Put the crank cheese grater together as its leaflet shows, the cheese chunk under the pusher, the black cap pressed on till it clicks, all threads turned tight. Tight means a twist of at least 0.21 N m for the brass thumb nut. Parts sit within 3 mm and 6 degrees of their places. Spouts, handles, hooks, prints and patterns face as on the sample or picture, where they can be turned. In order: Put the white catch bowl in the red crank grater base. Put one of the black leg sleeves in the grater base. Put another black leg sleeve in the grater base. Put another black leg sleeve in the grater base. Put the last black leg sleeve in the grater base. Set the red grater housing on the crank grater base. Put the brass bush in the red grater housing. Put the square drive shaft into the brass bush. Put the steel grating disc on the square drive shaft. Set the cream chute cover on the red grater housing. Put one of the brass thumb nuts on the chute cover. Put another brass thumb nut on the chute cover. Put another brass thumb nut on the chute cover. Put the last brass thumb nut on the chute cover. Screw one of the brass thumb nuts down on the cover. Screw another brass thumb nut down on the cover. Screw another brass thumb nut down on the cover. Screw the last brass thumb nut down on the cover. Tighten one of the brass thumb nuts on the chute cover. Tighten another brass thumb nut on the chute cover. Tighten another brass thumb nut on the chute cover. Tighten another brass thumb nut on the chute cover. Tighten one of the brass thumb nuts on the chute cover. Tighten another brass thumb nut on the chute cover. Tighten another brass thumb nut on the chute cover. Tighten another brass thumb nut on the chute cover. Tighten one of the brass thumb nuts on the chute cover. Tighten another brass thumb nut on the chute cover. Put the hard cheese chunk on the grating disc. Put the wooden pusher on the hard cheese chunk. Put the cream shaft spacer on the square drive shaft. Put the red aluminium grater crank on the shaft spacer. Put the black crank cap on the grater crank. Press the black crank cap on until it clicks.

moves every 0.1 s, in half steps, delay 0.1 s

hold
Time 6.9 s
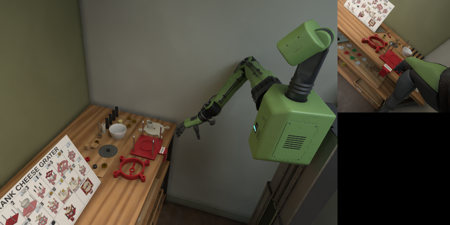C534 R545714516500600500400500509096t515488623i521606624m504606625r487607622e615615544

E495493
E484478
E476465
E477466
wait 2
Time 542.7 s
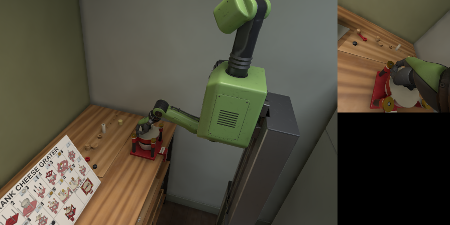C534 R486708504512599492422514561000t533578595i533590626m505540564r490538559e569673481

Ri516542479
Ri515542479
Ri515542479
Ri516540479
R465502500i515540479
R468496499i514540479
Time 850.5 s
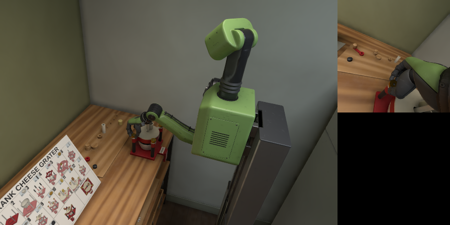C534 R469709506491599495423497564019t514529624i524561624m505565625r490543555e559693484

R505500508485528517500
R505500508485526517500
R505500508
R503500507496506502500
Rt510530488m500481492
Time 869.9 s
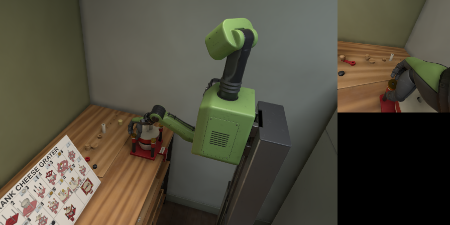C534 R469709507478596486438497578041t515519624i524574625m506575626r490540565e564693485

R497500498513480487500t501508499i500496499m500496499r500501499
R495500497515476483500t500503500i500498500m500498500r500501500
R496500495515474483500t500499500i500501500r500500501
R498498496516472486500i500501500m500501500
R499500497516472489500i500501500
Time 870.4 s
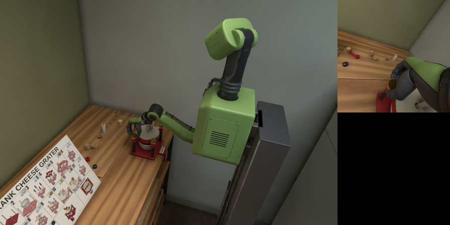C534 R469709507491599495424497565036t515522624i524573625m506572626r490540566e558693484

R499500497516474489500
R498500496516472489500
R498500496517472492500
R499502494517472492500
R500502496517472492500
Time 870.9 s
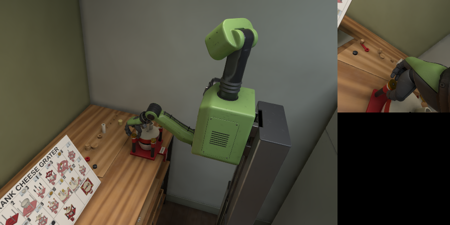C534 R469710507500600509409496542037t515521624i524573625m506573625r490540566e557693482

R500500496518472494500
R500500496518472494500
R500500496517476496500
R499500497511484497500
hold
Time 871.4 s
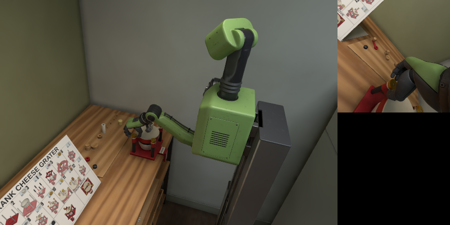C534 R469710506501597525402497519037t515521624i524573625m506573625r490540566e557694480

hold
Rt500504500i500496500m500496500
Rt500505500m500495500
R501500498i500495500m500495500
Rt500504500i500495500m500495500
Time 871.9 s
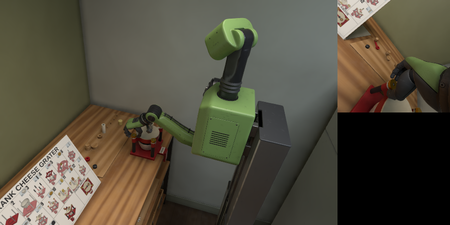C534 R469710506502597526402497517030t515524624i524569625m506569625r490540566e557694480

Rt500503500i500496500m500495500
R500500500499502502500t500504500i500495500m501500500
R499500502492512502500t500499500i500498500m500501500
R501500503485522502500t501511498i499496499m500494498r500500499
R500500504482528506500t502522493i498491497m499487495r500500497
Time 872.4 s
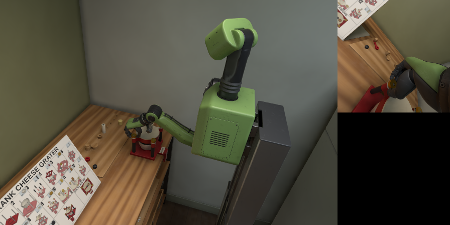C534 R469710506502597523402496521025t515526625i524565626m507568626r490540566e557694480

R500498504481528507500i498490497m499488496
R500498504481528507500t503522493i499490497m499489496r500500497
R500498504483528508500t503524492i499489496m499487495r500500497
R501498506483528508500t504526490i498488496m500485494
R503498507485528509500t504529489i498488496m500484494r500500497
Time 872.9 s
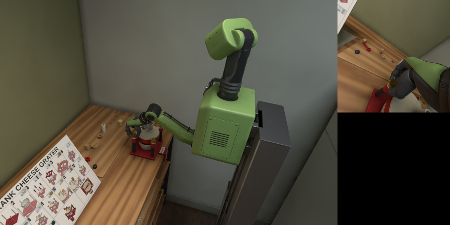C534 R469710506499600505412497548020t514529624i524562625m506565625r490540562e557693483

R503498507484528511500t505529489r500501497
R503498507485528512500
R503498507484528514500m498483493r500501498
R504500505484528514500
R506500506483526516500t509529488r500501498
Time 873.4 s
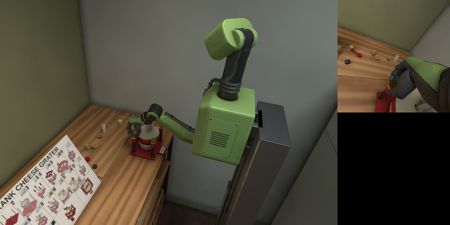C534 R469709506488599492427497569019t511529624i524560624m507566625r490541558e560693484

R506500506486524515500
R506500506491516511500
Rt511529488r500501499
hold
hold
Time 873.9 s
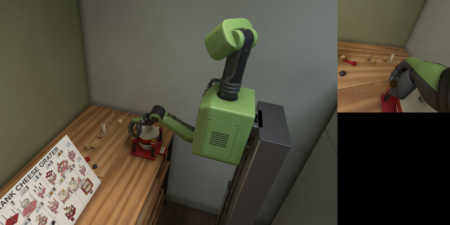C534 R469709506477596486438497578019t511530623i525560624m507567626r490543556e564693485

Rt506515496i498495498m499490496
Rt499500500i500500501m500499500
Rt500499500i500502500m500501500
Rt500498500i500502500m500503500
Rt500497499i500503499m500504499
Rt501493500i500509500m500507500r500499503
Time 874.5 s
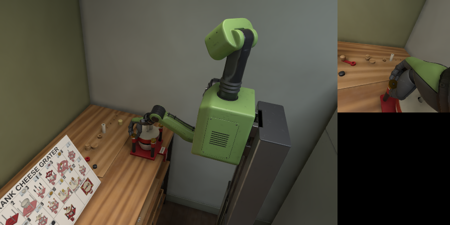C534 R469710507477596486438497578026t511526623i525564625m507570626r490543555e564693485

Rt503492501i500512500r500499505
R500498500i499510500m499503500r500499505
Rt503498500i499504500r500499506
Rt502500500r500499505
Rr500499504
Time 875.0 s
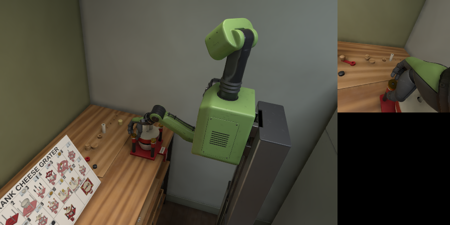C534 R469709507477596486438497579041t514519624i524576625m506575626r490541563e564693485

hold
hold
R498500499507490493500t500502500m500498499r500500501
R497500498513480487500t501509499i499496500m500495499r500500499
R495500497515474483500t500503500i500499500m500498500r500500501
R498500496515474483500t501509498i499495499m500495499r500500498
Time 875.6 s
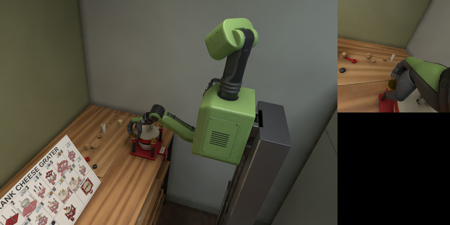C534 R469709507485598490431496572034t515524624i524573625m506572625r490540565e560693484

R498500496516474486500t500496500i500500501m500501500r500500501
R499500497516472489500t500496501i500500501
R499500497516472489500t499494502
R498500496516472489500t500498501
R498500496515472491500
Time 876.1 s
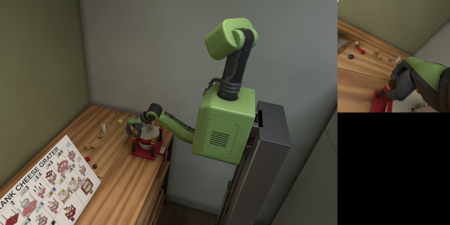C534 R469709507497600502416496554036t515521625i524573626m506572625r490540566e558693483

R499500494517472492500
R500502496518472494500
R500502496518472494500
R500500496518474494500
R500500496518476494500
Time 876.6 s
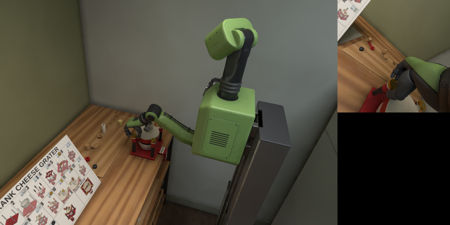C534 R469710506502598519404496527037t515521625i524573626m506573625r490540566e557694481

R499502497511484497500
hold
hold
hold
Rt500507500i500493500m500496501
R501498498
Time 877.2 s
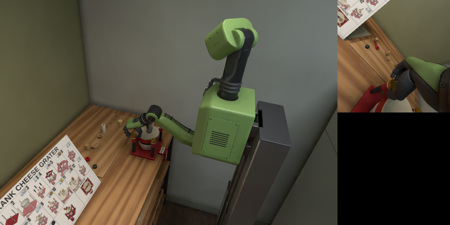C534 R469710506501597525402496518034t515522625i524571626m506572625r490540566e558694480

Rt500506499i500493499m500495500
Rt500501500i500493500m500494500
R500500500i500498500m500494500
Rt500505499i500497499m500498499
R502500501493510500500t501519495i499492497m500494497r500500498
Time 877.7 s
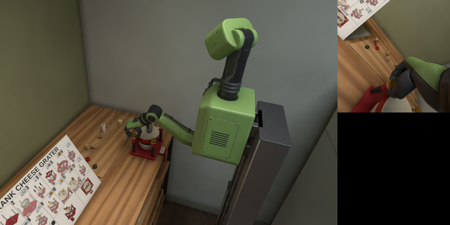C534 R469710506501597525402496518025t515525625i524565626m506566626r490540566e558694480

R501500503485522502500t503529490i498487496m500489495r500500497
R500498504482528506500t503522493i498489497m500490496
R500498504481528507500t504523492i498488496m499489495r500500497
R500498504481528507500i498488496m499488496r500500497
R500498504483528508500t505526490i498486495m499487495
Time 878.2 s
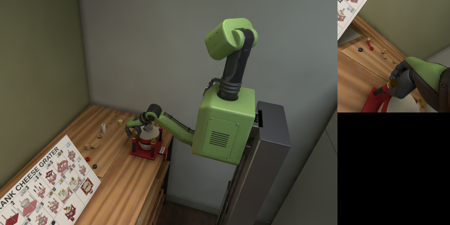C534 R469710506501600510409497541020t515529624i524563625m506566625r490541562e557693482

R501498506483528508500t503528489i497486495m499486494r500500497
R503498507485528509500t504529488i497486495m499485494
R503498507484528511500r500501497
R503498507484528511500
R505498508484528514500m500484494r500501498
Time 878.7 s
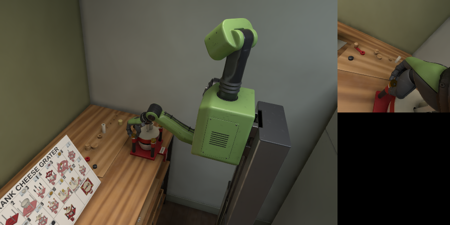C534 R469710506492600495422497563018t513530624i524561625m506566625r490541558e558693483

R506498509484528514500
R506498509485528517500
R506498509486524515500t509529489i498489496m499483493r500501499
R506498506491516511500
Rt511530488
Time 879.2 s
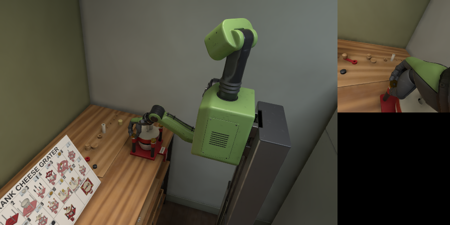C534 R469709506478597486437497578019t511530624i524560625m508567625r490543556e563693485

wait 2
Rt506516496i499494498m499491497
Rt499500500i500499500m500499500
Rt500498500i500502500m500501500
R504500505t500498500i500503500m500502500
Rt500497500i499503500m500503500
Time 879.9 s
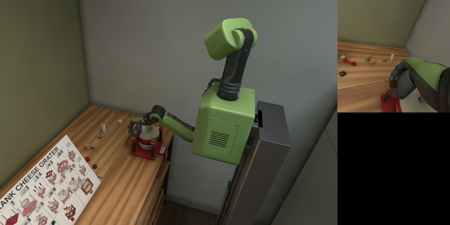C534 R469709506477596486438497578022t510527624i525561625m508568626r490543556e563693485

Rt501493500i500509500m500507500r500499502
Rt503491500i500512500m499507500r500499505
Rt504494500i499511499m499503499r500497506
Rt503498500i499504500r500498506
Rr500499505
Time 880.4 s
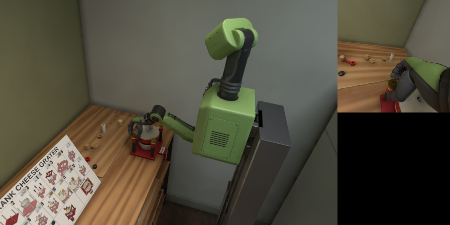C534 R469709507477596486438497578042t514518624i524576625m507575625r490540561e564693485

Rm499500500
hold
Rr500500501
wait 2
R498500499507490493500t501503500i500499500m500499500
R497500498513480487500t501510499i500495499m500496499r500501499
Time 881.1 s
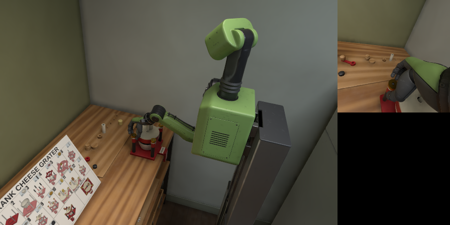C534 R469709507478597486437497578041t514519624i524575625m506575625r490540566e563693485

R495500497515474483500t501504500i500498500m500498500r500501500
R498500496515474483500t501510498i500494499m500495499r500500498
R498498496516474486500t500496501i500501501m500501501r500500501
R499500497516472489500
R499500497516472489500t499493501
